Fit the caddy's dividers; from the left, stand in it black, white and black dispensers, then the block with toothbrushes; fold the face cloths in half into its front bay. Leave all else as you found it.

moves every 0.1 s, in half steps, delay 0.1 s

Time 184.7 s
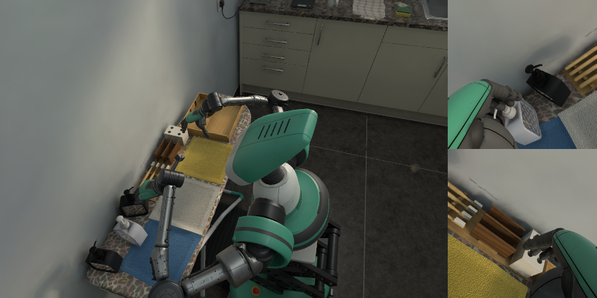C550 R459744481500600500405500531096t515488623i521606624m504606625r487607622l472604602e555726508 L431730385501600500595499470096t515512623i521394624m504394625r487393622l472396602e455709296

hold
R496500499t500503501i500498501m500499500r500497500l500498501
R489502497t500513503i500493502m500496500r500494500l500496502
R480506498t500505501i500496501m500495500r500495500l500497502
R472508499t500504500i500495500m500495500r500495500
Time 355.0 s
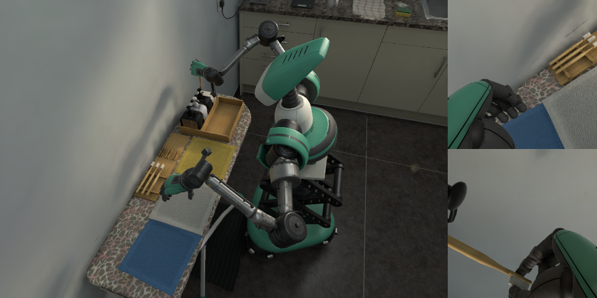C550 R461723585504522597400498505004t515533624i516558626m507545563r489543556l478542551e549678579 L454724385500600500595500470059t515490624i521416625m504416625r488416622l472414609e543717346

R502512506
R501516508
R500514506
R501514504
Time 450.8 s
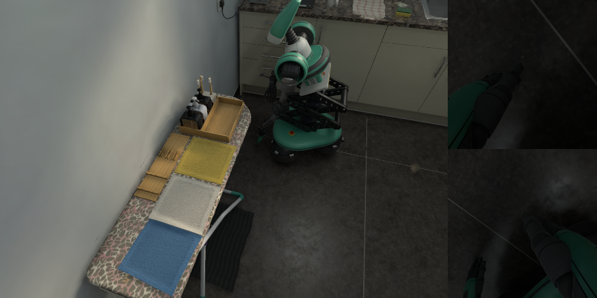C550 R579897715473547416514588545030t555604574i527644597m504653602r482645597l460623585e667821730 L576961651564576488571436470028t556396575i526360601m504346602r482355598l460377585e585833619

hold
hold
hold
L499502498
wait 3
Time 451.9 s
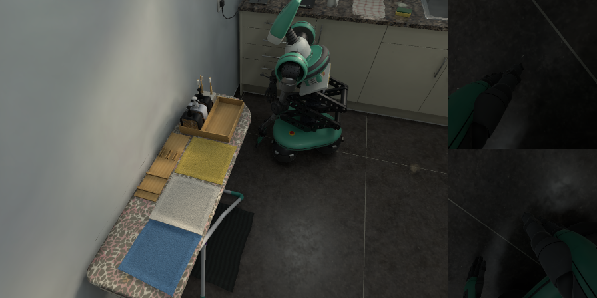C550 R579897715473547416514588545030t555604574i527644597m504653602r482645597l460623585e667821730 L576962650564576488571436470028t556396575i526360601m504346602r482355598l460377585e584833621

hold
L500502500
L500504500
hold
L502502499
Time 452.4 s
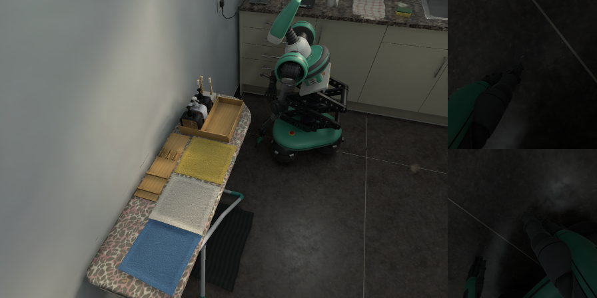C550 R579897715473547416514588545030t555604574i527644597m504653602r482645597l460623585e667821730 L576962650564576488571436470028t556396575i526360601m504346602r482355598l460377585e583833622

Lm500500499
L502500499
L502498499m500499498
L502490499m500499499
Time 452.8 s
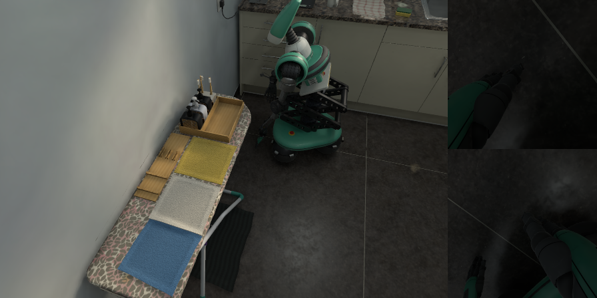C550 R579897715473547416514588545030t555604574i527644597m504653602r482645597l460623585e667821730 L576963651562578489572438470028t556396575i526360601m504347602r482355598l460377585e584833622

L502480499m500499499
L499474498
L500474500m500500501
L500474500
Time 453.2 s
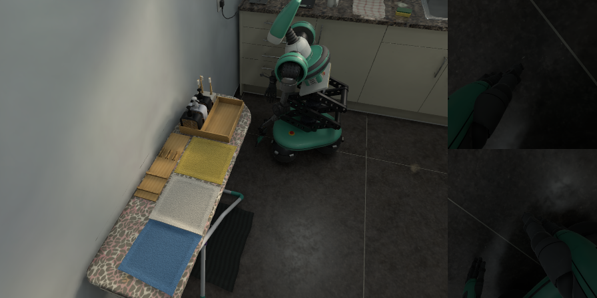C550 R579897715473547416514588545030t555604574i527644597m504653602r482645597l460623585e667821730 L576959650563577488571437470028t556396575i526360601m504346601r482355598l460377585e588833614

L502476499e510498465
L501484497
hold
hold
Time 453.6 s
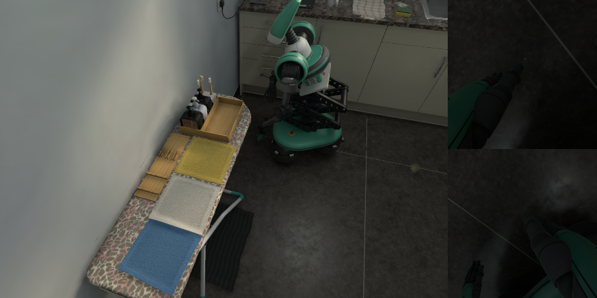C550 R579897715473547416514588545030t555604574i527644597m504653602r482645597l460623585e667821730 L576955650563577488571436470028t556396575i526360601m504346602r482355598l460377585e590833609

hold
hold
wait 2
R506494500502510499500e512492498
R515486499504524499500e530478496
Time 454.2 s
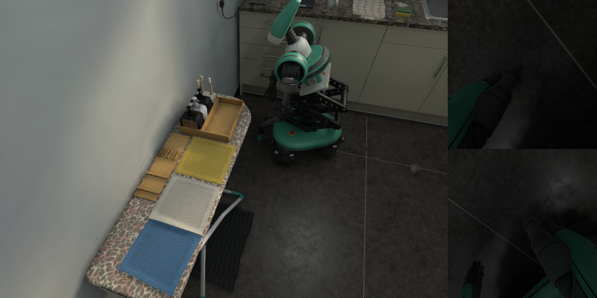C550 R579896715471547417515588545030t555604574i527644597m504653602r482645597l460623585e668820730 L576955650564576488571436470028t556396575i526360601m504346602r482355598l460377585e590833609

R523474499505538496500e548464493
R525460498504548499500e558452491
R527448498502554499500e563442492
R522442497499554503500e559438493 L500500500
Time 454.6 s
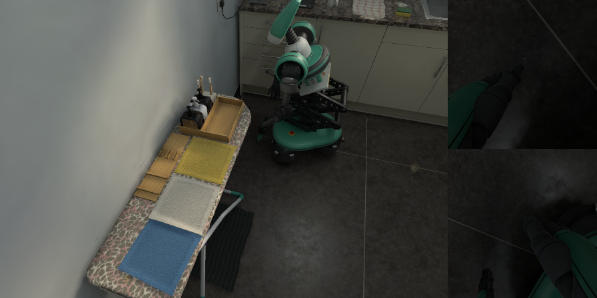C550 R582890716450550429528586542030t555604574i527644597m504653602r482645597l460623585e676814729 L576955650564576488571436470028t556396575i526360601m504346602r482355598l460377585e589833609

R515444495495548504500e549444494
R509456495495534504500e532460496
R506474498497518503500e519476500
R502490499
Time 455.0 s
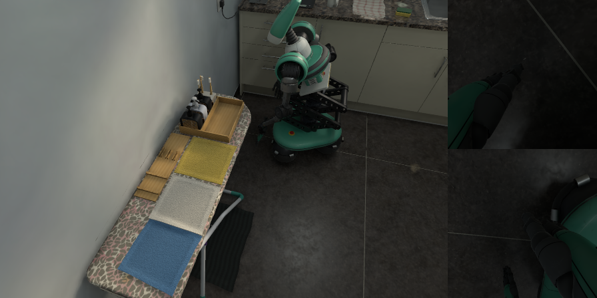C550 R584880715431548446538588530030t555604574i527644597m504653602r482645597l460623585e686803728 L576955650564576488571436470028t556396575i526360601m504346602r482355598l460377585e589833609

R500498500498502501500
hold
hold
L493500485
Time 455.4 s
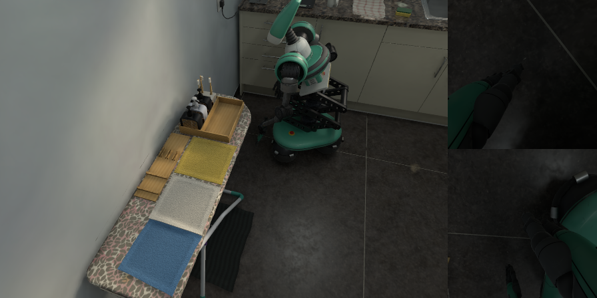C550 R585879715430547447538588528030t555604574i527644597m504653602r482645597l460623585e687802728 L576955650564576488571436470028t556396575i526360601m504346602r482355598l460377585e590833608

L487500468
L486500458
L487498460
L485498461
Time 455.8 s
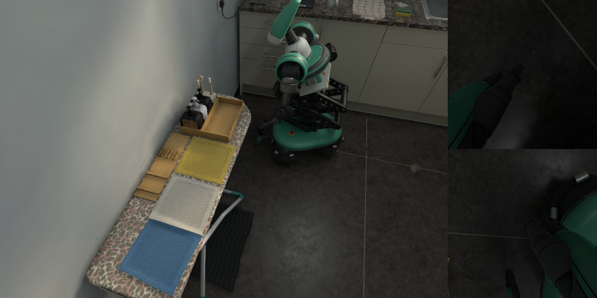C550 R585879715430547447538588528030t555604574i527644597m504653602r482645597l460623585e687802728 L573955643564576488571436470028t556396575i526360601m504346602r482355598l460377585e589832604

L486500465
L492500477
hold
hold
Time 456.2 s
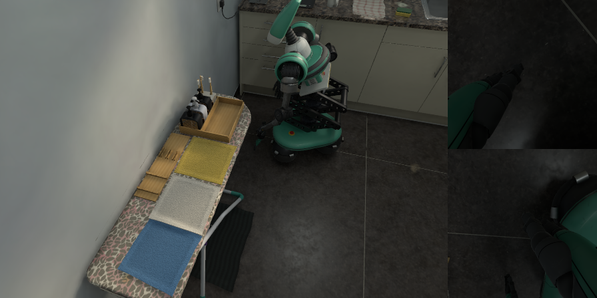C550 R585879715430547447538588528030t555604574i527644597m504653602r482645597l460623585e687802728 L571955638564576488571436470028t556396575i526360601m504346602r482355598l460377585e588832602

hold
B501500500
B505501500
B511501500
B517502500
B522502500
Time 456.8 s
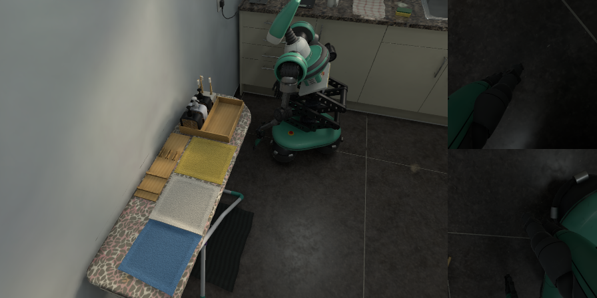C550 R583879716430547447538588528030t555604574i527644597m504653602r482645597l460623585e685802728 L569955639563576488571436470028t556396575i526360601m504346602r482355598l460377585e586832602

B527503500
B532503500
B536503500
B540503501
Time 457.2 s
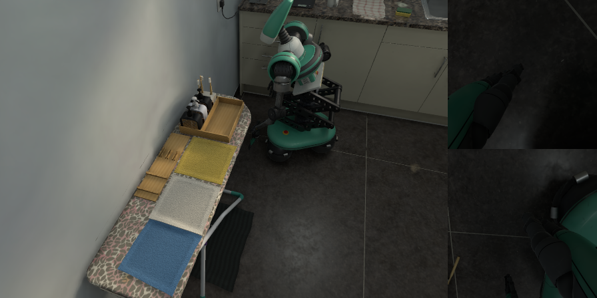C550 R572879718430547447538588528030t555604574i527644597m504653602r482645597l460623585e674802730 L559955641563576488571436470028t556396575i526360601m504346602r482355598l460377585e575832604

B543504501
B545505500
B546505500
B547504500
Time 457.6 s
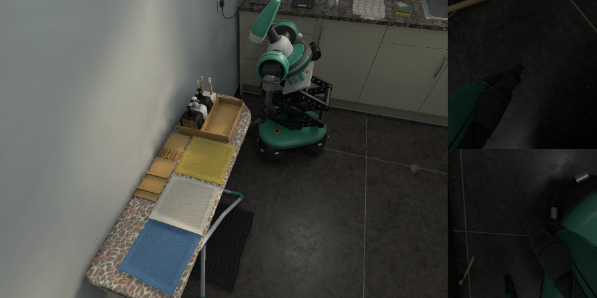C550 R555879722430547447538588528030t555604574i527644597m504653602r482645597l460623585e657802734 L541955645564576488571436470028t556396575i526360601m504346602r482355598l460377585e558832608

B547504500
B547505500
B545505500
B543504500
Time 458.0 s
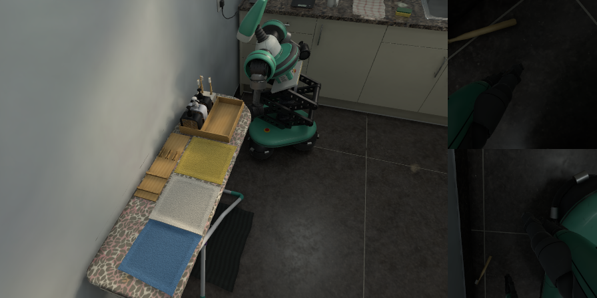C550 R533879726430547447538588528030t555604574i527644597m504653602r482645597l460623585e633802739 L520955649564576488571436470028t556396575i526360601m504346602r482355598l460377585e534832613

B539503500
B536503500
B532503500
B527503501
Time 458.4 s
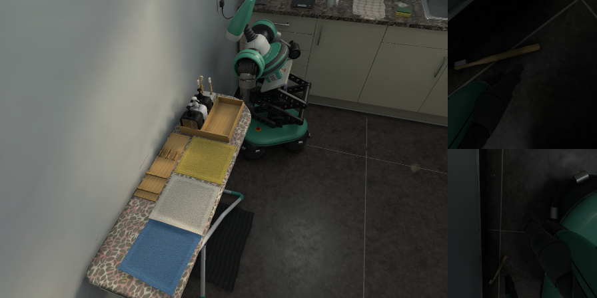C550 R519879730430547447538588528030t555604574i527644597m504653602r482645597l460623585e621802742 L506955653564576488571436470028t556396575i526360601m504346602r482355598l460377585e523832616

B522502501
B516502500
B511501500
hold
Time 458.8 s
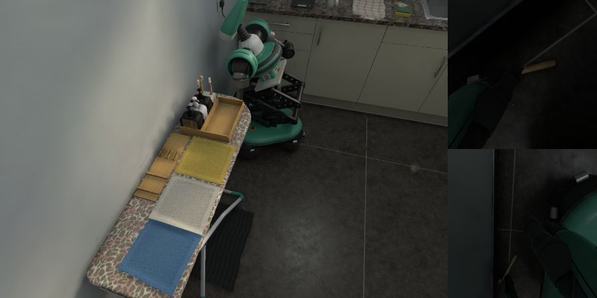C550 R509879732430547446538588528030t555604574i527644597m504653602r482645597l460623585e611802744 L496955654564576488571436470028t556396575i526360601m504346602r482355598l460377585e512832618

hold
hold
hold
hold
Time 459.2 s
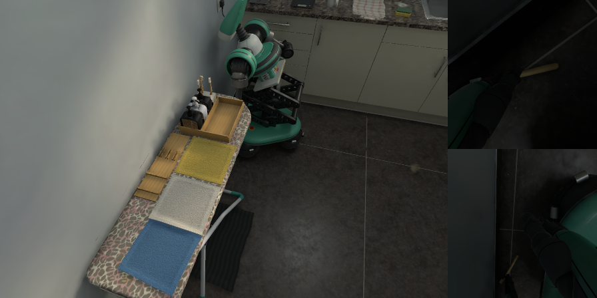C550 R508879732430547446538588528030t555604574i527644597m504653602r482645597l460623585e611802745 L495955655564576489571436470028t556396575i526360601m504346602r482355598l460377585e512832618

L499502503
L497504505501500502500
L496506508
L494508508501500504500
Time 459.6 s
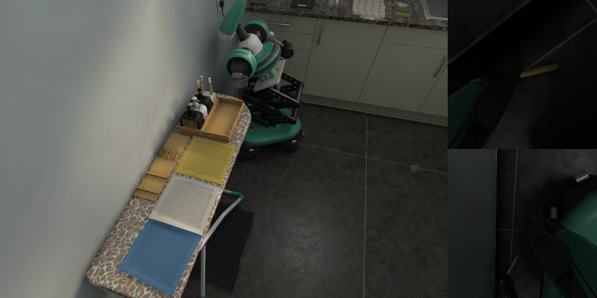C550 R508879732430547446538588528030t555604574i527644597m504653602r482645597l460623585e611802744 L495956655563577489571437470028t556396575i526360601m504346602r482355598l460377585e512832619

L491508511
L491508511501500504500
L491508511503500503500
L493510511503500503500
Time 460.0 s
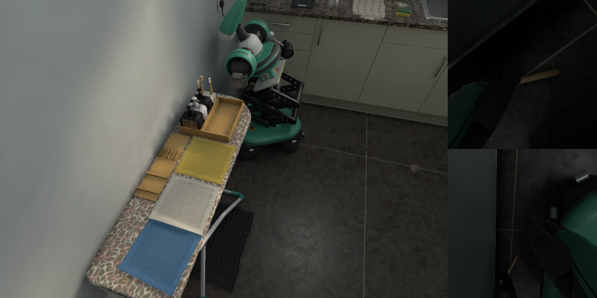C550 R508879732430547446538588528030t555604574i527644597m504653602r482645597l460623585e611802744 L493958658561578490573439470028t556396575i526360601m504346602r482355598l460377585e510833623

L496512506
L501514502
L503516501
L503516501
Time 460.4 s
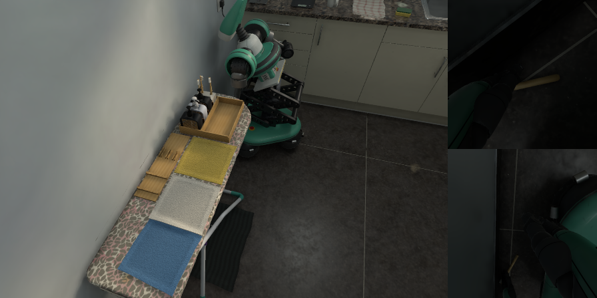C550 R508879732430547446538588528030t555604574i527644597m504653602r482645597l460623585e611802744 L492960659561579491573440469028t556396575i526360601m504346602r482355598l460377585e508833626

L500512500
L501508497
hold
hold
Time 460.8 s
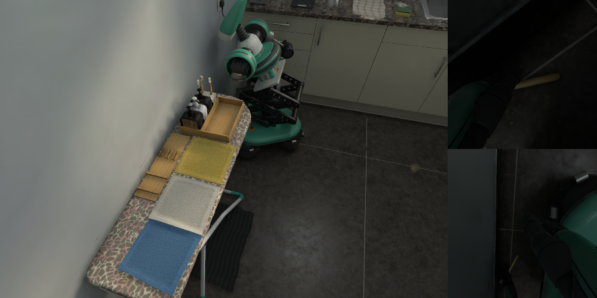C550 R508879732430547446538588528030t555604574i527644597m504653602r482645597l460623585e611802744 L493963659561579491573440469028t556396575i526360601m504346602r482355598l460377585e506833632

hold
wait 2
L499498503
hold
hold
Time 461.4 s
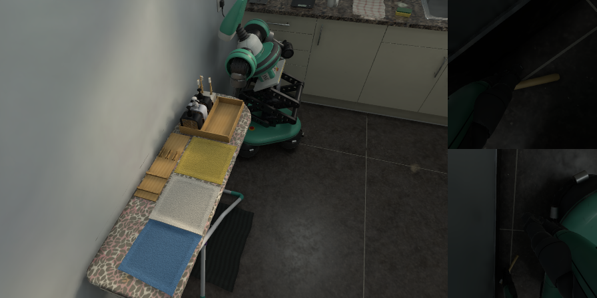C550 R508879732430547446538588528030t555604574i527644597m504653602r482645597l460623585e611802744 L493963659561579491574440469028t556396575i526360601m504346602r482355598l460377585e506833632

hold
L502498499499500498500
L504496499499500496500
L505494496496500495500
L505494496496500493500
L506494498497502492500
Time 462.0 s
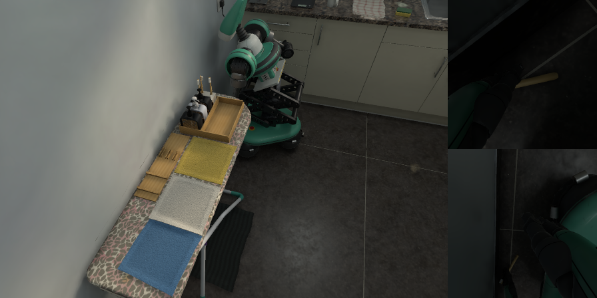C550 R508879732430547446538588528030t555604574i527644597m504653602r482645597l460623585e611802744 L494962658563577489572437470028t556396575i526360601m504346602r482355598l460377585e506833631

L506494500498502494500
L508494497498500494500
L507496496498500494500
L508496497498500494500
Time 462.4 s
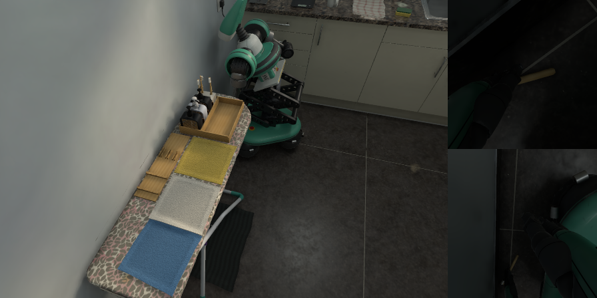C550 R508879732430547446538588528030t555604574i527644597m504653602r482645597l460623585e611802744 L495961658566574488569434471028t556396575i526360601m504346602r482355597l460377585e506833631

L510496499498500494500
L511496496498502494500
L509496497498502494500
L509496497500500494500
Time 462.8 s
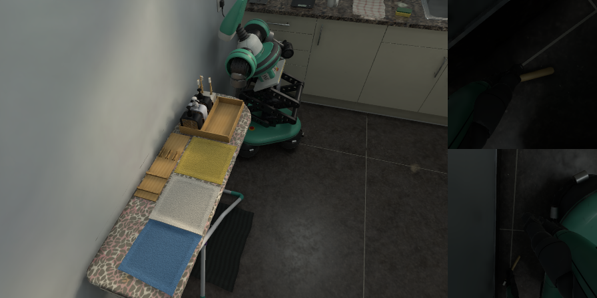C550 R508879732430547446538588528030t555604574i527644597m504653602r482645597l460623585e611802744 L497960657568572486567431471028t556396575i526360601m504346602r482355597l460377585e506833630

L509496497500500494500m500503503r501500501
L511496496498500494500m500501500
L511496496498502494500m500502502r501501501
Lm500499498r501501501
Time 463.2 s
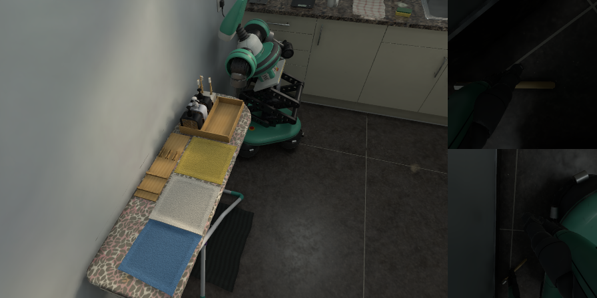C550 R508879732430547446538588528030t555604574i527644597m504653602r482645597l460623585e611802744 L499959657571569486564429472028t556396575i526360601m504348604r482354597l460377585e507833629

L502498499499500496500
Lr501500500
hold
hold
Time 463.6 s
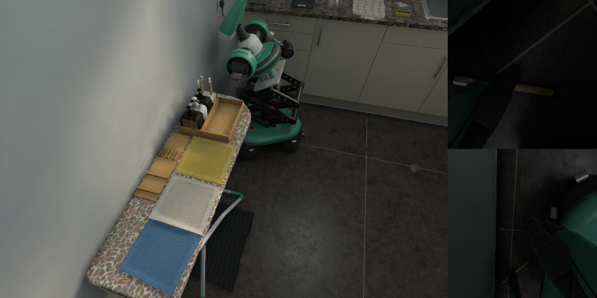C550 R508879732430547446538588528030t555604574i527644597m504653602r482645597l460623585e611802744 L499959656572568485563428472028t556396575i526360601m504347602r482354597l460377585e507833629

Lr501501501
hold
Lr501502501
L500496500498504501500r501502502
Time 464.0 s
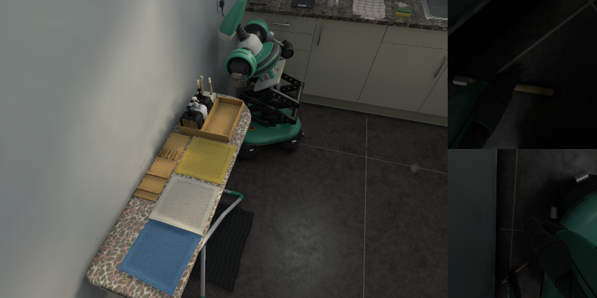C550 R508879732430547446538588528030t555604574i527644597m504653602r482645597l460623585e611802744 L499959656572568485563428472028t556396575i526360601m505347601r483354596l460377585e507833629

L500492500497506503500r501503502
L499488498496508506500r500501501
L497486499496510506500r499499500
L495488497494514508500r499500500
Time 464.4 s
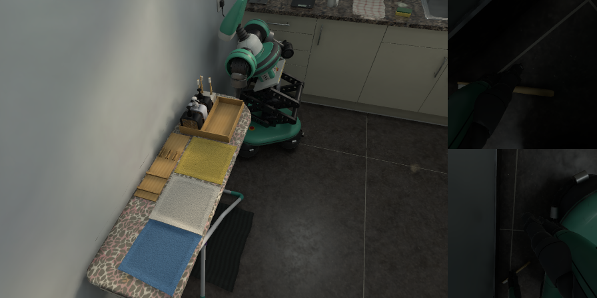C550 R508879732430547446538588528030t555604574i527644597m504653602r482645597l460623585e611802744 L499957656568570479564429471028t556396575i526360601m504347602r483356598l460377585e509833625

L494490494492514509500r499499500
L491494492494514508500
L490498489494516506500
L490502489494516506500r500500499
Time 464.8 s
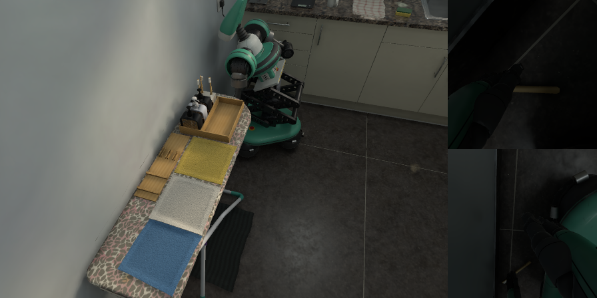C550 R508879732430547446538588528030t555604574i527644597m504653602r482645597l460623585e611802744 L497956654562573470565431467028t556396575i526360601m504347602r482354597l460377585e510833623

L488502489496516506500r500499498
L488502489496516506500
L485502488494516506500r500499498
L487502487494516506500r500498497
